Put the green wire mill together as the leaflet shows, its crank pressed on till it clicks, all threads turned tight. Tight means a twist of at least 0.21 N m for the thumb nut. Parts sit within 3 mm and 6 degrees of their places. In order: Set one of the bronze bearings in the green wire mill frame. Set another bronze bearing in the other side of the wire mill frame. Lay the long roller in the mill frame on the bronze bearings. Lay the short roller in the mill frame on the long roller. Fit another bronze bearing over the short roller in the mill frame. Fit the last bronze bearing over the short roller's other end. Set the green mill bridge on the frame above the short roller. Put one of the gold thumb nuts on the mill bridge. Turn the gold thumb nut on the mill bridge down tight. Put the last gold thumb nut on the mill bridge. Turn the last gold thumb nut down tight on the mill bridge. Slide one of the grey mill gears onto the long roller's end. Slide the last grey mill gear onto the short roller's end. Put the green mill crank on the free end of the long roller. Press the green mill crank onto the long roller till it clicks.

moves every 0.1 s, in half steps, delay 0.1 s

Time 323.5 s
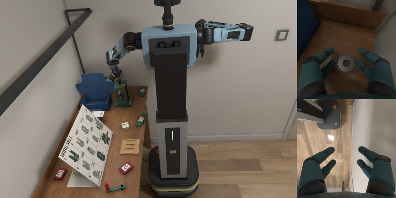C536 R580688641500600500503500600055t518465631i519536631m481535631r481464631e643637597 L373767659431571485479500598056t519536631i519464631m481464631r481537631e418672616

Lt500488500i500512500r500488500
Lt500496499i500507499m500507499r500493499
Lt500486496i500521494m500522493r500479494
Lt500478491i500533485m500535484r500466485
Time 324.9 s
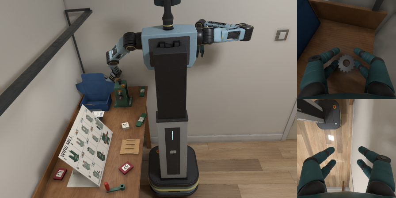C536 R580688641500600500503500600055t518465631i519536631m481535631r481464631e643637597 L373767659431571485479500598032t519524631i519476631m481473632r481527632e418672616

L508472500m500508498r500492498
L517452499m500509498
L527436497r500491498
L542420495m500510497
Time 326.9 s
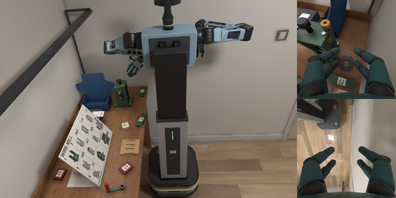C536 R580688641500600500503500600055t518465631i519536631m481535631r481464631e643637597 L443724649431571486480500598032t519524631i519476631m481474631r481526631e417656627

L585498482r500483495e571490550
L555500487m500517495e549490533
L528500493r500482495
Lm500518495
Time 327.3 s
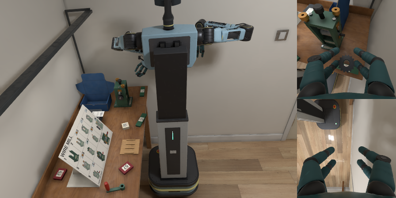C536 R581688641500600500503500600055t518465631i519536631m481535631r481464631e643637597 L460723646430570486479500598032t519524631i519476631m481474631r481526631e429655637

hold
L500498497m500519495r500481495
Lm500519494
Lr500480494
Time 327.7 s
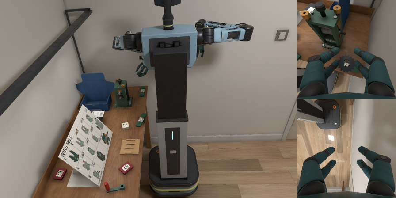C536 R581688641500600500503500600055t518465631i519536631m481535631r481464631e643637597 L461723646431571485479500598032t519524631i519476631m481474631r481526631e431654637

Lm500520494 B499499501
Lr500480494 B498499503
Lr500479494 B497498506
Lm500521494 B496497508
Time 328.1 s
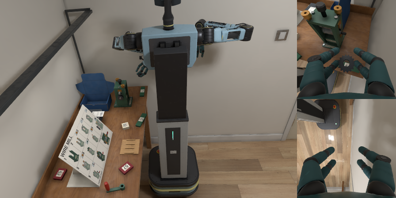C536 R581688641500600500503500600055t518465631i519536631m481535631r481464631e643637597 L461723645431571485478500598032t519524631i519476631m481474631r481526631e431654637

B494495510
Lm500522493r500479493 B493495511
Lr500478493 B492494512
B492494513
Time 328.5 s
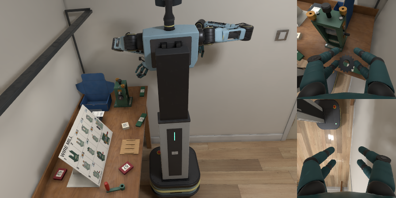C536 R580688640500600500499500600055t518465631i519536631m481535631r481464631e644637598 L460723640431571482475500597032t519524631i519476631m481474631r481526631e430654630

Lm500523493 B492493514
Lr500477493 B492494515
Lm500524492 B492494515
B492494514
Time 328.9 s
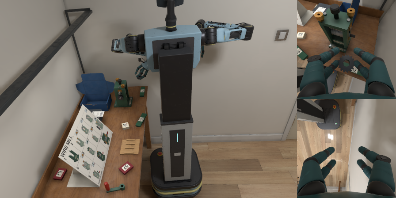C536 R579688639500600500496500600055t518465631i519536631m481535631r481464631e644637599 L460723634432571480472500596032t519524631i519476631m481474631r481526631e430654625

Lr500476492 B492494512
B493495511
Lm500525491 B494496510
B496496508
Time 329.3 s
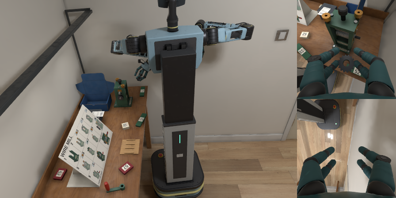C536 R579688638500600500492500600055t518465631i519536631m481535631r481464631e645637601 L459723629433571478468500595032t519524631i519476631m481474631r481526631e430654618

Lr500475492 B497497506
Lm500526491r500475491
B498499503
Lr500474491 B492495512
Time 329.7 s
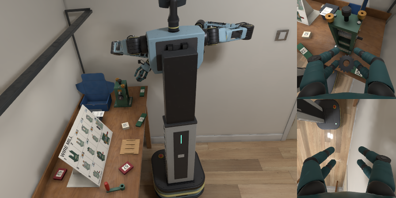C536 R578688638500600500491500600055t518465631i519536631m481535631r481464631e646637602 L459723627433571477467500594032t519524631i519476631m481474631r481526631e430654615

Lm500527490 B483487528
B474479546
B466472559
Lm500528490r500473490 B461468567
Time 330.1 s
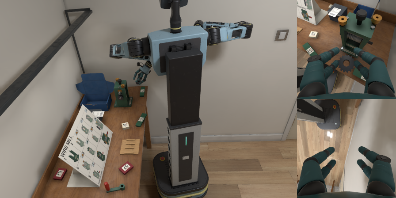C536 R576688636500600499481501598055t518465631i519536631m481535631r481464631e647637604 L458724614436571470458500591032t519524631i519476631m481474631r481526631e431654603

B460467569
Lm500528489 B463468566
B468473558
Lm500529489r500472490 B475479545
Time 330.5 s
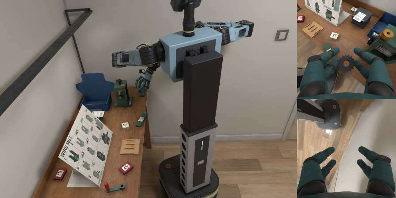C536 R575688629500600500463500593055t518465631i519536631m481535631r481464631e649637613 L464723584443571459441500581032t519524631i519476631m481474631r481526631e438654569

B484487528
Lr500472489
Lm500530488r500471489
hold
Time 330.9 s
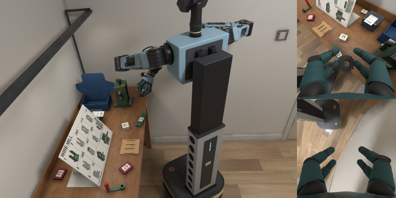C536 R575688627500600500456500590055t518465631i519536631m481535631r481464631e650637618 L467723575445571455436500577032t519524631i519476631m481474631r481526631e443654554

hold
hold
Lm500531488r500470488
hold
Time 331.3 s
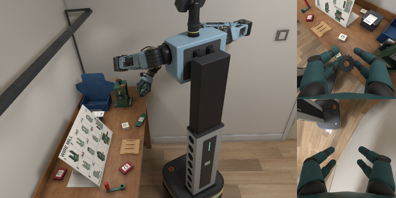C536 R574688628500600500456500590055t518465631i519536631m481535631r481464631e650637617 L466723576446571455436500577032t519524631i519476631m481474631r481526631e443654555

Lm500531487
hold
Lm500532487r500469488
Lr500469487
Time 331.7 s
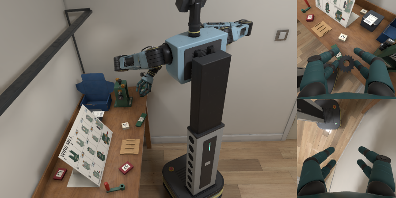C536 R574688627500600500456500590055t518465631i519536631m481535631r481464631e650637617 L466723576446571455436500577032t519524631i519476631m481474631r481526631e443654554

hold
hold
Lm500533486r500468487
hold
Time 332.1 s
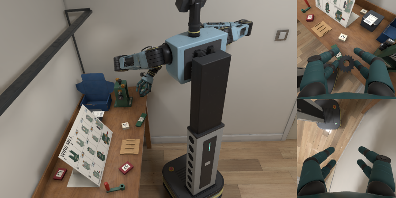C536 R574688627500600500456500590055t518465631i519536631m481535631r481464631e650637617 L466723576446571455436500577032t519524631i519476631m481474631r481526631e443654554

Lr500468486
hold
Lr500467486
L487498499507498498500m500534485
L466498502515494495500e472474475
L432498507531486490500
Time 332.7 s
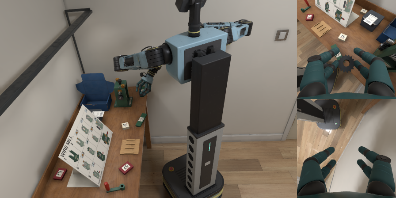C536 R574688627500600500456500590055t518465631i519536631m481535631r481464631e650637617 L465723576446572456436499576032t519524631i519476631m481474631r481526631e443654554

L399498511546480485500r500467485
L375498514560474478500r500466485
L362498513568472475500m500535484
L372500511572468470500
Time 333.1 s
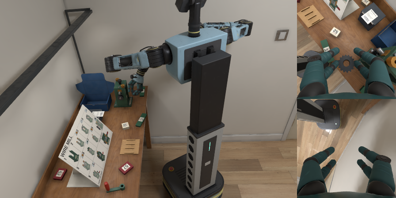C536 R574688628500600499456500590055t518465631i519536631m481535631r481464631e650637617 L449724579458586471426487566032t519524631i519476631m481474631r481526631e433647541

L393502509573464466500
L418506505573462460500
L442512502571462456500m500536484r500465484
L455514500568462451500m500536483
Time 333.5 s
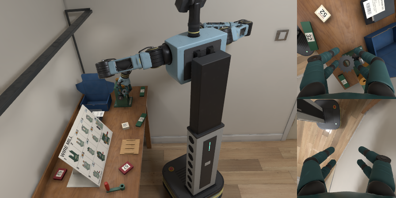C536 R574688627500600500456500590055t518465631i519536631m481535631r481464631e650637617 L432726581481598503411482542032t519524631i519476631m481474631r481526631e427640514

L463516499565462445500
L464516498560464441500
L466516499555466442500m500537483r500464484
L463516499549468442500
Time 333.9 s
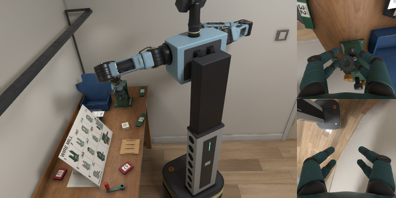C536 R574688627500600500456500590055t518465631i519536631m481535631r481464631e650637617 L426729582512591540402505517032t519524631i519476631m481474631r481526631e430636497

L463518499545468441500m500537482r500464483
L466520502544470442500
L476526506536476454500
L492534509528482469500r500463483
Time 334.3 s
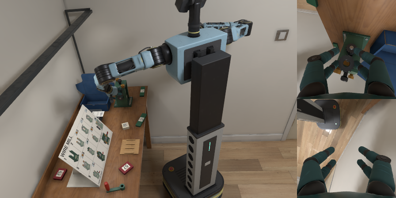C536 R574688627500600500456500590055t518465631i519536631m481535631r481464631e650637617 L422732582529574560405532506032t519524631i519476631m481475631r481526631e430638497

L508538509516490482500
L517538508m500538482r500463482
L516526503
L510512501
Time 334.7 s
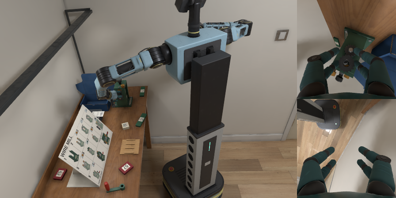C536 R574688627500600500456500590055t518465631i519536631m481535631r481464631e650637617 L422738584533565569409542504032t519524631i519476631m481475631r481526631e430645501

Lr500462482
hold
hold
hold
Lm500539481
hold
Lr500461481
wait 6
L504496501
L506494503
